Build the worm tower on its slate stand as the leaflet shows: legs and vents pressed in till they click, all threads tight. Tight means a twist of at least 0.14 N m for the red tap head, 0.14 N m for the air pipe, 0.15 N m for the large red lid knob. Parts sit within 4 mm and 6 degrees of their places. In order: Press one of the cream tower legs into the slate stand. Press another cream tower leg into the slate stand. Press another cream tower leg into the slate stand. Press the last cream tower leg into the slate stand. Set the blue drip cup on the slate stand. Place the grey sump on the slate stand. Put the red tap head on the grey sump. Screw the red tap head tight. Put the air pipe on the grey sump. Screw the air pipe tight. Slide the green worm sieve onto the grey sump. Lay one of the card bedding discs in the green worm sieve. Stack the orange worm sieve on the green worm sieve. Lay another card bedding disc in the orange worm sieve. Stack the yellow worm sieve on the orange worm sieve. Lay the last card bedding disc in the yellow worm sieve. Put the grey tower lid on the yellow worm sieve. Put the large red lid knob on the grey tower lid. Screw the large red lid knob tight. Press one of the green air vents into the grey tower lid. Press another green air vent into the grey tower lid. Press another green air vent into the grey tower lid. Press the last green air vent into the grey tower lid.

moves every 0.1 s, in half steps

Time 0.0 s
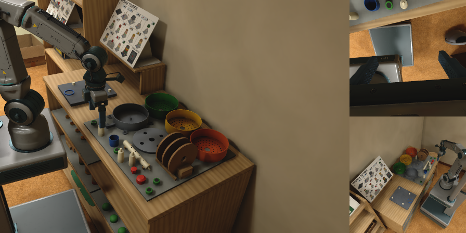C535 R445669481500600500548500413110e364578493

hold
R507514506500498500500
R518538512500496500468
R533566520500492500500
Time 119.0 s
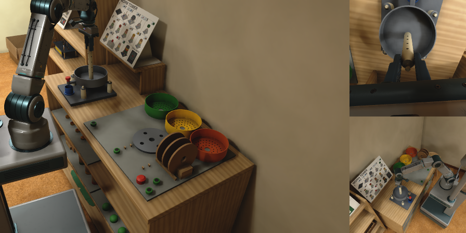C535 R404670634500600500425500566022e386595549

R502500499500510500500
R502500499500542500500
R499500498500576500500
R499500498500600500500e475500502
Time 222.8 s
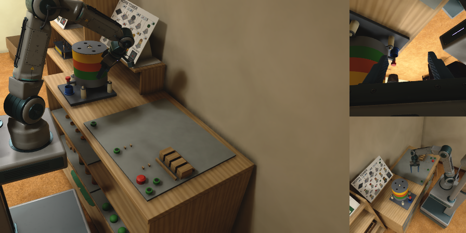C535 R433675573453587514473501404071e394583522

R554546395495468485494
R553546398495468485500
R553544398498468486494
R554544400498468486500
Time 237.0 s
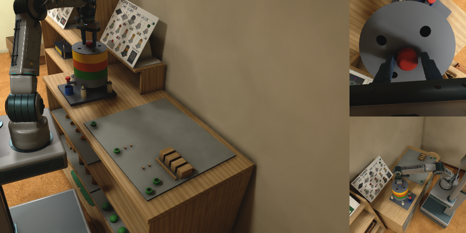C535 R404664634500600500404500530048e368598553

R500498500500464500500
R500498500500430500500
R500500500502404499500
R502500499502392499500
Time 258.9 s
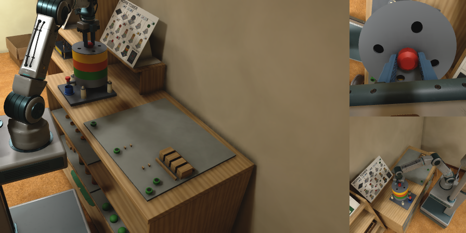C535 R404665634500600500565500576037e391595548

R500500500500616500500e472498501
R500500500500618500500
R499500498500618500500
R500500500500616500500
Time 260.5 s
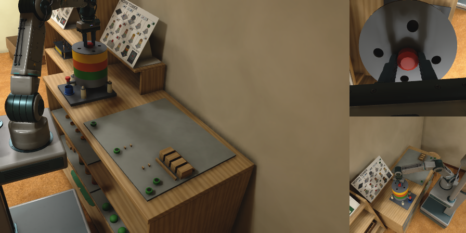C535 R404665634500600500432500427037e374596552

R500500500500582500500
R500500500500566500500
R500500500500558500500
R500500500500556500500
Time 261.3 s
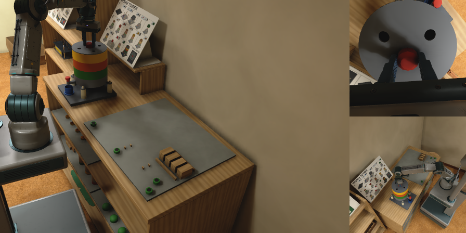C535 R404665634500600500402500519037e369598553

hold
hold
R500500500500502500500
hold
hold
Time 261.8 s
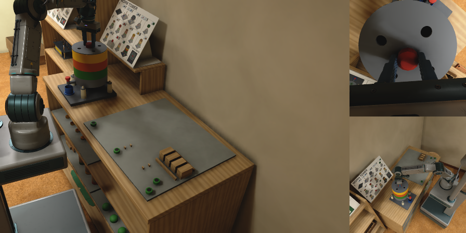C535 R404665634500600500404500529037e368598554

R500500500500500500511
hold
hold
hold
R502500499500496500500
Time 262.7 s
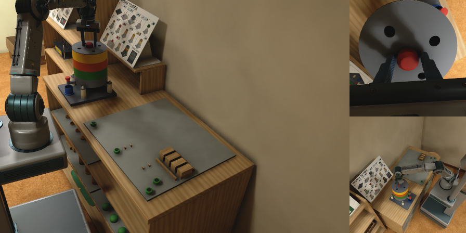C535 R404665634500600500402500481048e371597553

R500500500500396500500
R500500500500396500500
R499498498500396500500
R500498500501400502500
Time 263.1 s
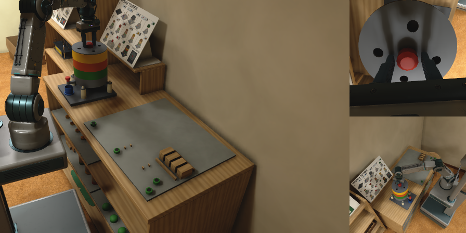C535 R404665634500600500439500420048e375596551

R500500500501420502500e509498496
R502500499500444500500
R497500499500470500500
R500500500500488500500
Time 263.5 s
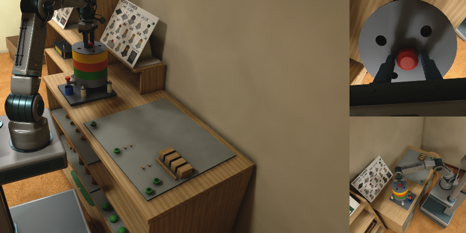C535 R404665634500600500471500404048e376596551

hold
R500500500500500500476
hold
hold
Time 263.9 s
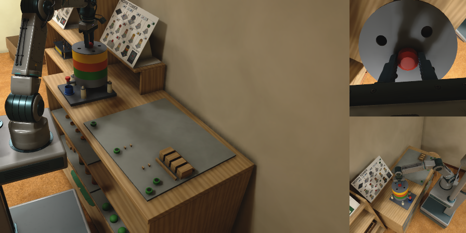C535 R404665634500600500471500404037e376596551

hold
R502500499500504500500
R502500499500522500500
R500500500500544500500
R500500500500556500500
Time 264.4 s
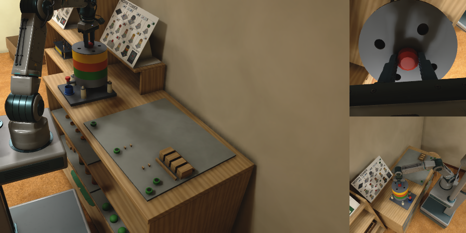C535 R404665634500600500453500412037e376596551

R499500498500558500500
R499500498500558500500
R500500500500556500500
R500500500500556500500
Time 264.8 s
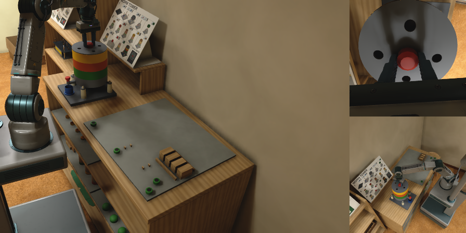C535 R404665634500600500423500436037e374596551

R501500497500558500500
R501500497500558500500
R500500500500556500500
R500500500500544500500
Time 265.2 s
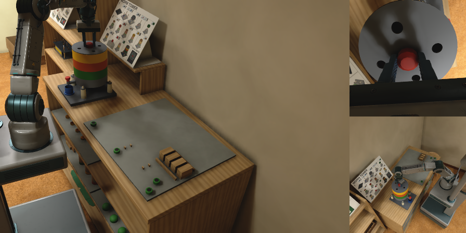C535 R404665634500600500405500469036e372597552

R500500500500530500500
R500500500500522500500
R500500500500496500500
hold
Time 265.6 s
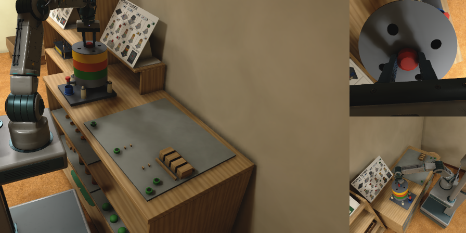C535 R404665634500600500403500475036e371597552

hold
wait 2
R500500500500496500512
hold
hold
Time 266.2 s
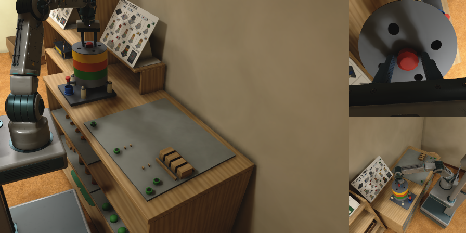C535 R404665634500600500404500474048e371597552

hold
R501490497
R501464497
R502440490500496500500
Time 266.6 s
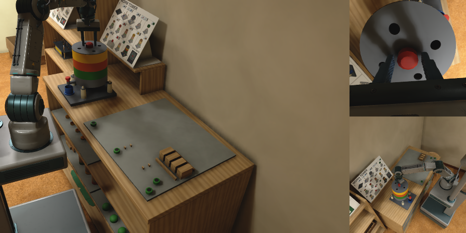C535 R404663634500600500404500473048e372597552

R508432468500484500500
R514446443500472500500
R519476424500464500500
R521506419500462500497
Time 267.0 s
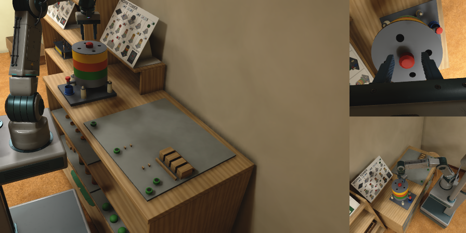C535 R406653624500600500410500457048e373590542

R521524419500460500500
R521532419500460500500
R520538417498460501500
R520542417498460501500
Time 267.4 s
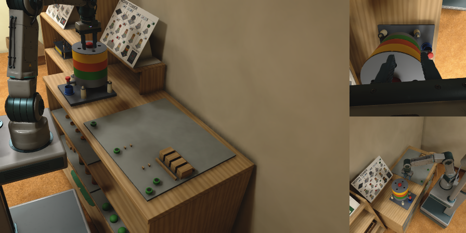C535 R410659607500600501425500434045e376583528

R523542418499460498500
R521544419499460498497
R520546417500460500500
R520548417498460501500
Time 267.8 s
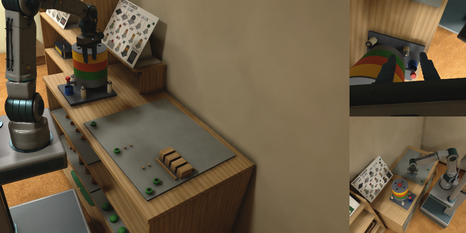C535 R414668591500600500447500415042e378580516

R522552416500460500500
R521558419500460500500
R521568419500460500500
R522574420497462499500
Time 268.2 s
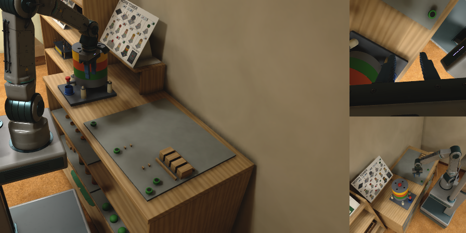C535 R418680574500600501473500404042e379578507

R520582426499464498500
R518590431500466500500
R515598439500470500500
R514602448500476500500
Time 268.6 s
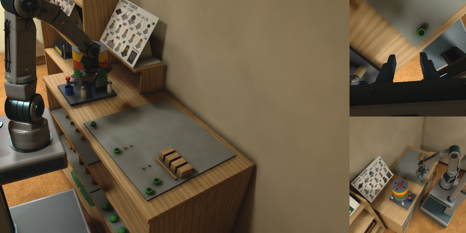C535 R422698560500600500496500400042e381579510

R511608460499480498500
R508606473499486498500e530530594
R504590485500492500500e533532586
R501564493500496500500e531526561
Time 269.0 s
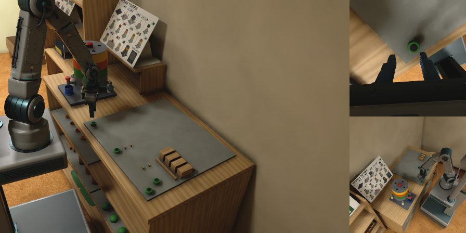C535 R423719554500600500507500400042e387584527

R501532497
hold
R500500500
hold
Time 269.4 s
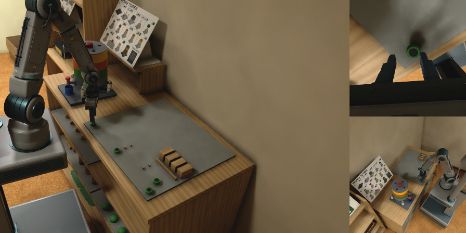C535 R424723553500600500508500400042e390586531

hold
R501508493
R505518482
R506530480
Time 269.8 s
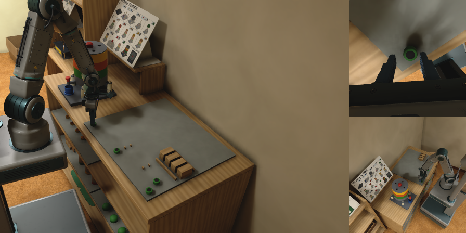C535 R424725551500600500508500400042e392586532

R504534489
R501526497
R500512500
hold
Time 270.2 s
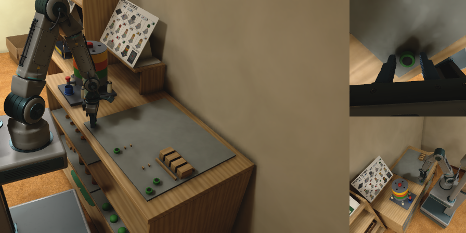C535 R424730550500600500508500400042e397589535

R500500500500500500472
hold
hold
hold
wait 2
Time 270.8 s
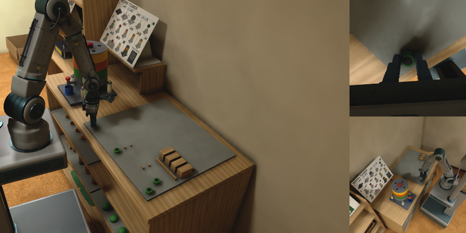C535 R425730550500600500507500400026e397589535

R501470502
R499438503
R495406509
R495394518500502500500
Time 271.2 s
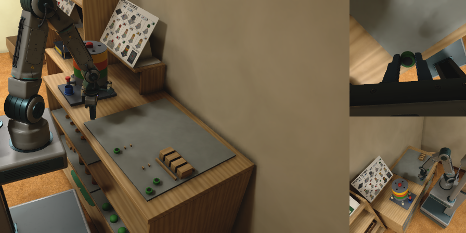C535 R424716552500600501507501400026e388584527

R493390529
R490392537498504501500
R487396550
R485400559498504501500
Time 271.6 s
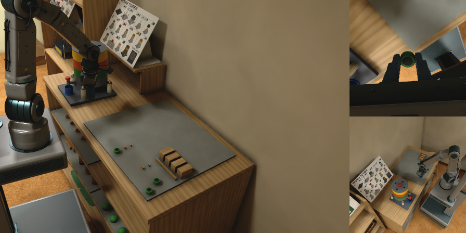C535 R422695560500600500505500400026e381578509

R482406569500504500500
R479412577500506500500
R476420585
R474426590500506500500
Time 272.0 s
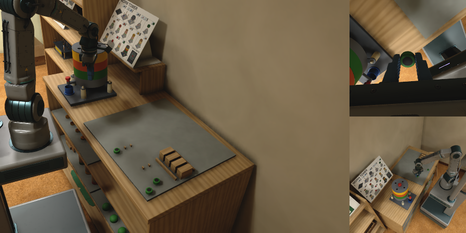C535 R419679573500600500502500400026e379578507

R474432595501506502500
R475436596501506502500
R474442599500506500500
R473446602500506500500
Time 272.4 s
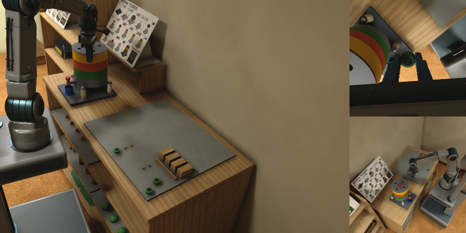C535 R413664595500600500497500400026e378580517

R471450602500506500500
R473452603501506502500
R472456604503506501500e486534583
R472460606502508499500
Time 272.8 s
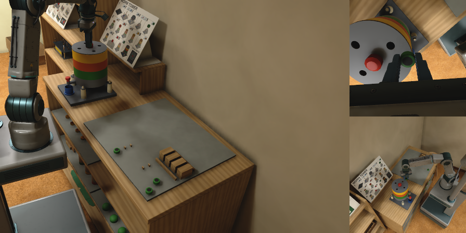C535 R408655616500600500493500400026e376585532

R470468610500508500500
R472480611500508500500
R474508605501506502500
R476536594502506499500
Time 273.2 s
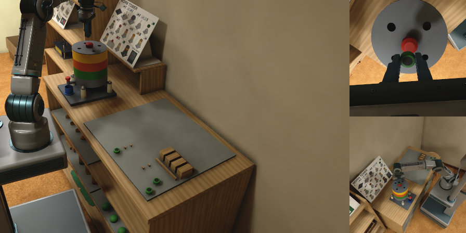C535 R402652635500600499488499401026e375597552

R484554564
R493558534
R500536509
R501514502
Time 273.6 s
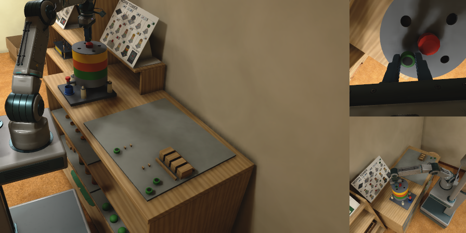C535 R400662644500600500486500401026e375603560

hold
hold
R497500499
R494502501
R489502500
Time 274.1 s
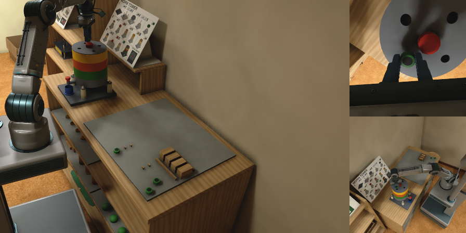C535 R399662644500600500486500401026e375603560

R489502500
R489502500
R487502501
R488504503
